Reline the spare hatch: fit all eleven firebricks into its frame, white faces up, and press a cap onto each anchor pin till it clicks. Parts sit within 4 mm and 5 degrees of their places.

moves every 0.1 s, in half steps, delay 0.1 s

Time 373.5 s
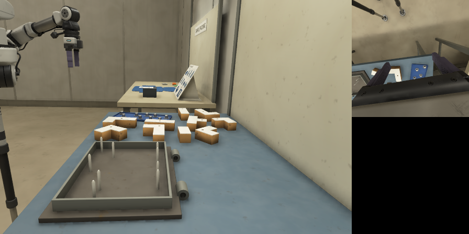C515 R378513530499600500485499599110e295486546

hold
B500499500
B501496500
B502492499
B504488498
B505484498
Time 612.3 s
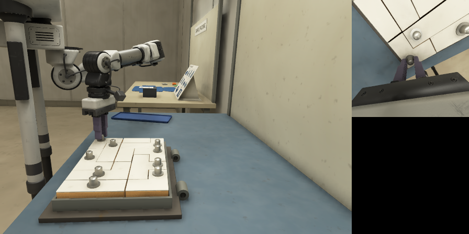C515 R443563421501600500473500404028e476494504

hold
R500490500
R497468501
R498440499
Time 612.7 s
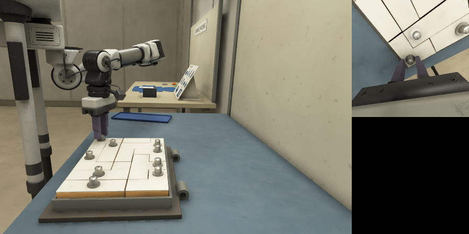C515 R443560421501600500473500404028e476492505

R500414500
R502398501501500503540
R502398501501500503540e485470506
R500410500500500500540e488474500
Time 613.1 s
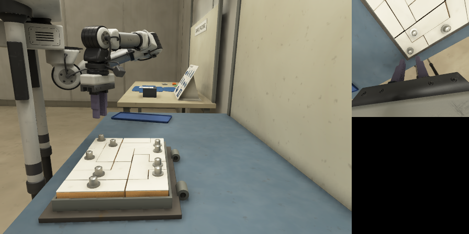C515 R443538421500600499473499404032e472485507

R500434500500500500540
R500458500502500501540
R500480500502500501540
R500494500500500500540
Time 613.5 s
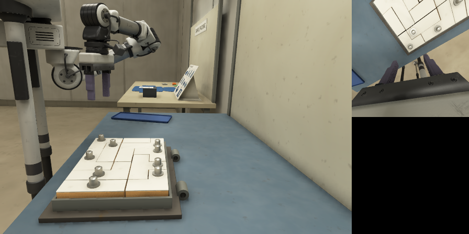C515 R443530421500600500473500404068e471482506

R500500500500500500540
R500502500500500500540
R500502500500500500527
R500500500
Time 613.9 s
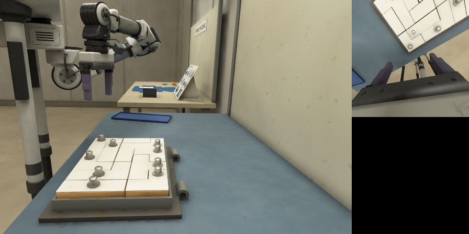C515 R443530421500600500473500404110e471482506

hold
hold
hold
hold
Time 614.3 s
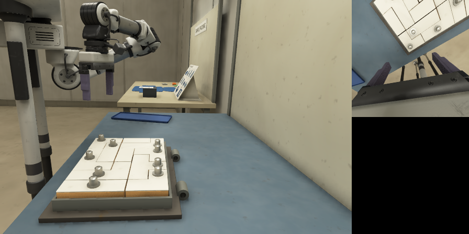C515 R443530421500600500473500404110e471482506

hold
hold
hold
hold
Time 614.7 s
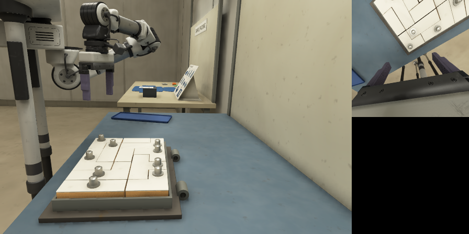C515 R443530421500600500473500404110e471482506

done
